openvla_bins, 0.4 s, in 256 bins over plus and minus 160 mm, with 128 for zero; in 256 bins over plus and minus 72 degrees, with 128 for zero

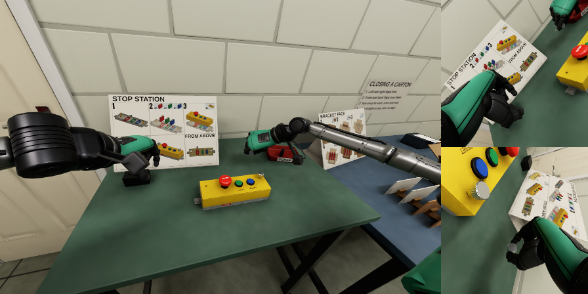R 130 23 618, -7 37 93, -100 2 -8, 7, tips 15 31 124, 15 62 125, 7 45 63, -10 42 56, -22 42 51. L -185 59 392, -4 68 73, -23 71 -67, 16, tips 15 -25 124, 15 -69 125, 6 -44 74, -10 -40 66, -21 -39 60. Base. Camera 1298, 5 -85 -53

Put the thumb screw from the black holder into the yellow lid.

107 116 91 102 124 119 0 128 128 128 128 128 128 128 128 128 128 128 128 128 128 128 128 128 128 128 128 128 44 128 128 128 128 128 128 128 128 128 128 128 128 128 128 128 128 128 128
